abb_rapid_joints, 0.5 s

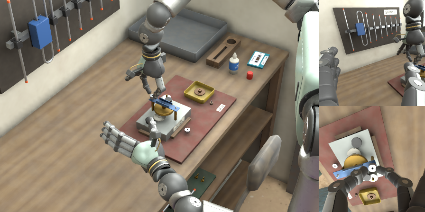R joints 119 26 -137 96 -54 23 -167, 569 -209 126, 0 1 -100, 80 -60 0, 15, tips 0 -17 145, 23 103 129, 0 15 146, -23 101 130. L joints 0 9 5 114 -50 0 101, 577 72 225, 66 -74 14, -70 -67 -24, 126, tips 0 76 145, 23 -74 147, 0 -74 147, -23 -74 147. Torso joints 679. Base. Camera 278 1133 1249, 15 -74 -65, -98 -18 -1
T_ROB_R: MoveAbsJ [119.5,26.2,-137.4,96.3,-53.9,22.5,-166.5], vmax, fine, tool0;
T_ROB_R: g_MoveTo 14.6;
T_ROB_R: Set_thumb [0.0,-17.0,145.1];
T_ROB_R: Set_index [23.0,102.8,129.0];
T_ROB_R: Set_middle [0.0,15.3,146.3];
T_ROB_R: Set_ring [-23.0,101.3,130.4];
T_ROB_L: MoveAbsJ [0.0,8.9,5.0,114.2,-49.5,-0.4,100.6], vmax, fine, tool0;
T_ROB_L: g_MoveTo 126.1;
T_ROB_L: Set_thumb [0.0,75.7,144.9];
T_ROB_L: Set_index [23.0,-74.1,146.5];
T_ROB_L: Set_middle [0.0,-74.1,146.5];
T_ROB_L: Set_ring [-23.0,-74.1,146.5];
Set_torso [678.7];
Set_base [0.0,0.0,0.0];

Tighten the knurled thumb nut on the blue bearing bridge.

T_ROB_R: MoveAbsJ [112.0,30.9,-125.7,94.1,-64.4,16.9,-133.9], vmax, fine, tool0;
T_ROB_R: g_MoveTo 0.0;
T_ROB_R: Set_thumb [0.0,-11.3,143.4];
T_ROB_R: Set_index [23.0,101.8,130.0];
T_ROB_R: Set_middle [0.0,8.3,144.7];
T_ROB_R: Set_ring [-23.0,101.3,129.4];
T_ROB_L: MoveAbsJ [0.0,8.9,5.0,114.1,-49.5,-0.4,100.6], vmax, fine, tool0;
Set_base [-0.1,0.0,0.0];
